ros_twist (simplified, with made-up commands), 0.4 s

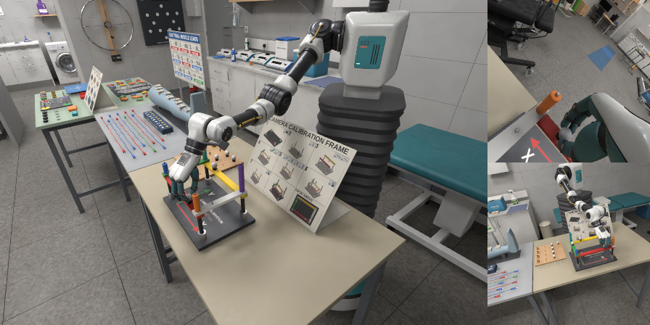R 655 -434 956, 1 -1 -100, 97 -26 1, 14, tips 15 32 124, 23 61 125, 5 61 125, -10 43 56, -22 42 51. Base. Camera 1176 9 1466, -77 -37 -52, -41 91 -4

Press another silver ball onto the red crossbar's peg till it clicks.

twist: {linear: {x: -0.002, y: 0.002, z: -0.013}, angular: {x: 0.00, y: 0.00, z: 0.00}}
gripper: {position: 0.000}
thumb: {thumb_x: 0.000, thumb_y: 0.000, thumb_z: 0.000}
index: {index_x: 0.000, index_y: 0.000, index_z: 0.000}
middle: {middle_x: 0.000, middle_y: 0.000, middle_z: 0.000}
ring: {ring_x: 0.000, ring_y: 0.000, ring_z: 0.000}
little: {little_x: 0.000, little_y: 0.000, little_z: 0.000}
cmd_vel: {linear: {x: 0.000, y: 0.000}, angular: {z: 0.000}}
